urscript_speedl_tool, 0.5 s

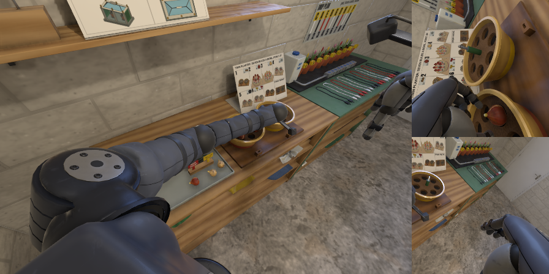R 363 236 269, 0 100 0, 68 0 73, 96, tips 15 -12 123, 21 106 124, 4 106 125, -13 107 122, -28 104 102. L 257 565 609, -38 89 27, -57 1 -82, 24, tips 14 -19 124, 14 -73 126, 7 -44 66, -10 -42 58, -22 -41 52. Base. Head 43 47. Camera 698, 0 74 68, 100 0 0

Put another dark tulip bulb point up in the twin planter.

speedl(in_tool([0.000, 0.000, 0.000, 0.00, 0.00, 0.00]), a=5) # right
rq_move(0) # right
set_thumb([0.000, 0.000, 0.000]) # right
set_index([0.000, 0.000, 0.000]) # right
set_middle([0.000, 0.000, 0.000]) # right
set_ring([0.000, 0.000, 0.000]) # right
set_little([0.000, 0.000, 0.000]) # right
speedl(in_tool([-0.033, 0.187, -0.010, 0.03, 0.30, -0.63]), a=5) # left
rq_move(191) # left
set_thumb([0.000, 0.000, 0.000]) # left
set_index([0.000, 0.000, 0.000]) # left
set_middle([-0.002, -0.001, 0.009]) # left
set_ring([0.000, 0.001, 0.010]) # left
set_little([-0.001, 0.001, 0.008]) # left
set_base([0.000, 0.000, 0.000])
set_head([0.00, 0.00])
